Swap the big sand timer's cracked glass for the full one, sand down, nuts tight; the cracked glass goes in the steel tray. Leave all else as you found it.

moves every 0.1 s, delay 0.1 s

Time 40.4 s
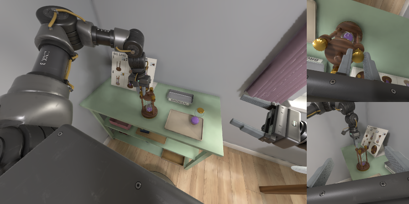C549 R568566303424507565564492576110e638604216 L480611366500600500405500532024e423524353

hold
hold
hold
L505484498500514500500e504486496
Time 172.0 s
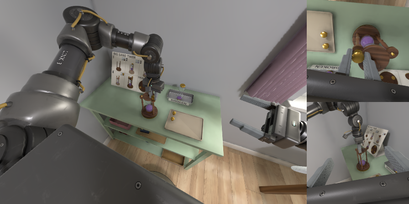C549 R568566303424507565564492576110e638604216 L499614359500600500414500552024e441524355

L499500500500558500500
L499500500500559500500
L499500500500559500500e503492497
L499500500500560500500
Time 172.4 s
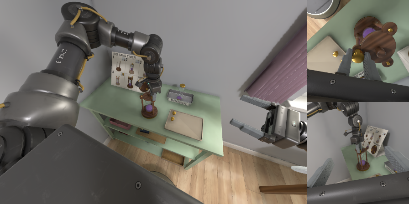C549 R568566303424507565564492576110e638604216 L498614359500600500477500597024e441522354

L499500500500559500500
L499500500500559500500e503492497
L499500500500559500500
L499500500501559500500
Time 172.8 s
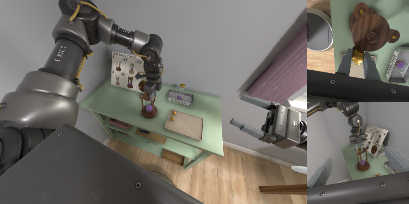C549 R568566303424507565564492576110e638604216 L498614358500600500557500582024e442519353

L499500500501559500500e504491496
L499500500500560500500
L499500500500559500500
L499500500500559500500e500501501
